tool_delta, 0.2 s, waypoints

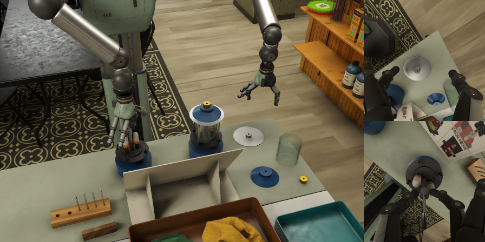R -224 937 1102, 0 100 0, -42 0 -91, 22, tips 0 -21 145, 23 102 129, 0 19 147, -23 102 129. L 342 987 1360, 0 100 -1, 92 -1 -39, 106, tips 0 63 145, 23 -102 129, 0 -61 147, -23 -101 131. Base. Camera 1146, -1 63 78, 100 2 0

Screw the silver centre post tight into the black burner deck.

R500500500500500500492t500505500i500500500m500495500r500500500 L500500500500500500499t500500500i500500500m500500500r500497497 B500500500
